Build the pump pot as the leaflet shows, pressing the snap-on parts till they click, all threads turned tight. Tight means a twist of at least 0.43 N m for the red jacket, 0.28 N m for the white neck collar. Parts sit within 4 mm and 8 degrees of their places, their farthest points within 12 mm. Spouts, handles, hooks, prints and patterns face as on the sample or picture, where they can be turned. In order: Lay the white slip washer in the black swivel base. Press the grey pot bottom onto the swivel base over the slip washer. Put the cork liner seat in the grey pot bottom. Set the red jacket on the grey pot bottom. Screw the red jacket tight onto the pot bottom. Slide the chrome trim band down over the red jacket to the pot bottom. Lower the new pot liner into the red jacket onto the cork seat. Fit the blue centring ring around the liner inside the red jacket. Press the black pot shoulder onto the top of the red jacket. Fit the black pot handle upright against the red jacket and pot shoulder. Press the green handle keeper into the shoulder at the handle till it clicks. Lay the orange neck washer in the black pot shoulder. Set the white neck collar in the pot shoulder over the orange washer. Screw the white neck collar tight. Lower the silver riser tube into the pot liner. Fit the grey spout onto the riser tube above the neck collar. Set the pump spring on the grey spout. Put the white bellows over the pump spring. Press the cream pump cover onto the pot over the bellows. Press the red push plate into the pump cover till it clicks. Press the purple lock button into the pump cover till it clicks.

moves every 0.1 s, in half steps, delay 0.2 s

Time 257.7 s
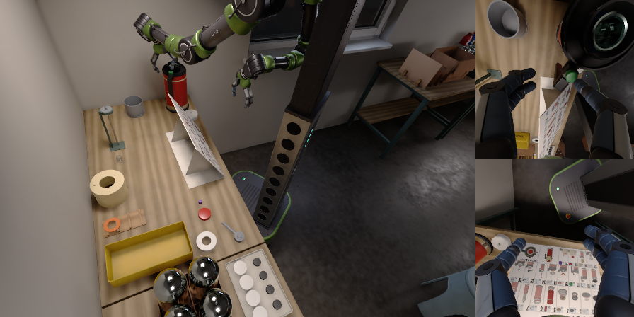C548 R522695528500600500564500423092t500445646i512554647m488554647e601644568 L418682563499600500589501546060t500539646i512462647m488462647e468621498

hold
hold
hold
hold
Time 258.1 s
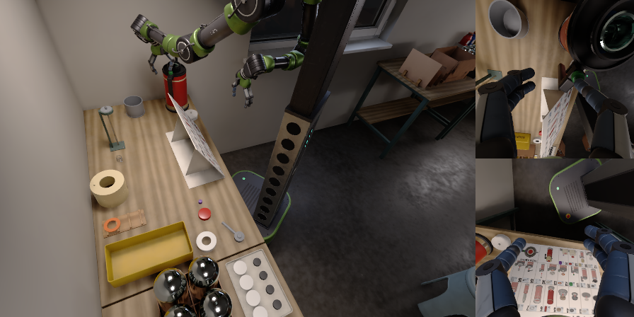C548 R522695528500600500564500423092t500445646i512554647m488554647e601644568 L417683562500600500589500546061t500540646i512461646m488462647e467619498

L500500498
L502506500
L502510500
hold
hold
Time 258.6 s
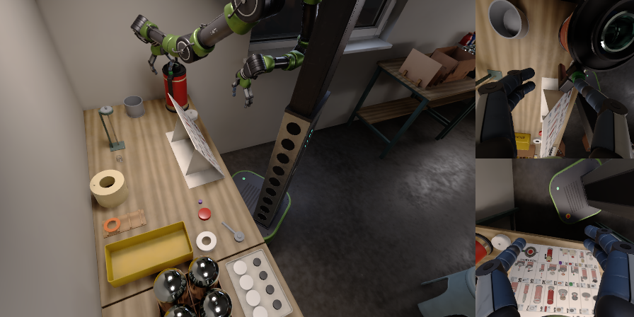C548 R522695528500600500564500423092t500445646i512554647m488554647e601644568 L417684562500600500589500546061t500540646i512461646m488462647e466619498

hold
L502506500t500501500
L502508500
L502508500
L502508500
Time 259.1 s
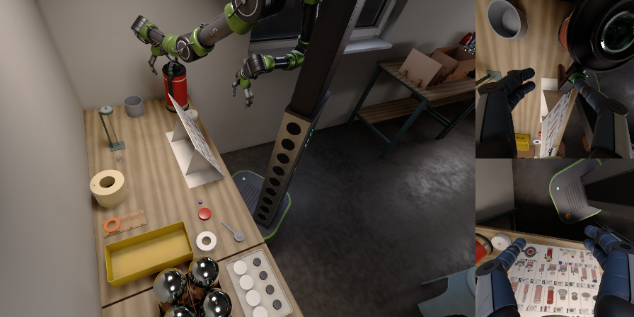C548 R523695528500600500564500423092t500445646i512554647m488554647e601644568 L417685562500600500589500546061t500539645i512461646m488462647e466618498

hold
Lt500502501
hold
hold
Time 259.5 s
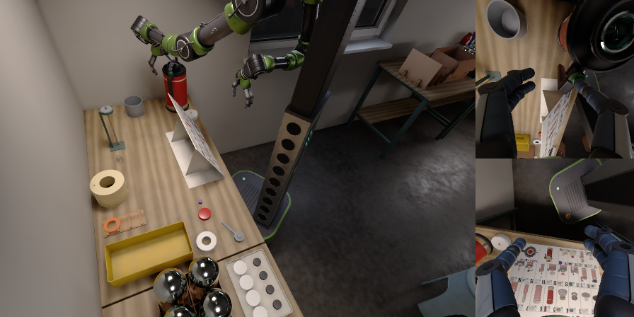C548 R523695528500600500564500423092t500445646i512554647m488554647e601644568 L417685563501600500589499545061t500539645i512461646m488462647e466618499

L502510500
L504514501
Lt500503501
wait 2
L502518500
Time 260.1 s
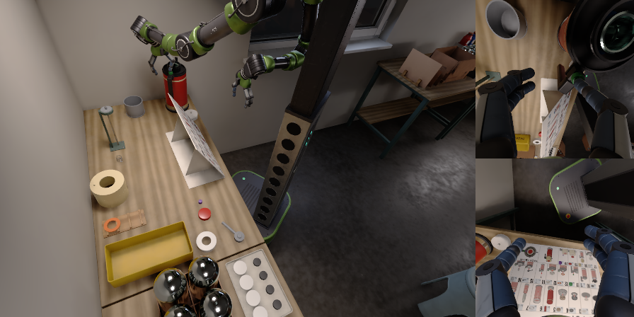C548 R523695528500600500564500423092t500445646i512554647m488554647e601644568 L417685563501600501589499545060t500539645i512461646m488462647e465617499

L504522501
Lt500504501
L504522501
hold
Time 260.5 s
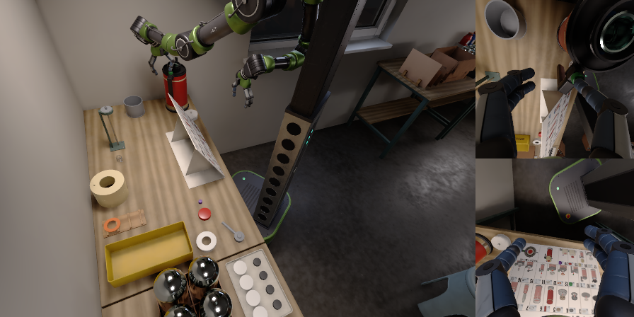C548 R523695528500600500564500423092t500445646i512554647m488554647e601644567 L417685563502600501589498545060t500539645i512461646m488462647e465617499

Lt500505501
hold
hold
L502524500t500505501
L502528502
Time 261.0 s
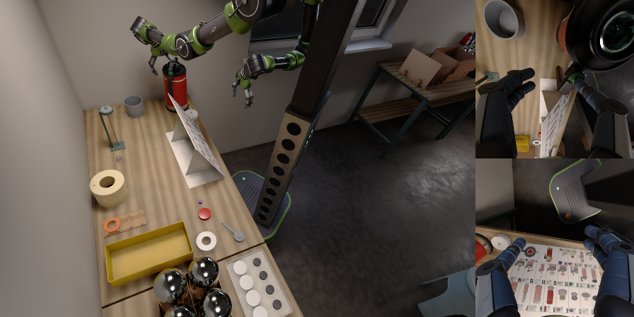C548 R523695528500600500564500423092t500445646i512554647m488554647e601644567 L417685563502600501589498545061t500539645i512461646m488462647e465617499

hold
hold
Lt500506502
hold
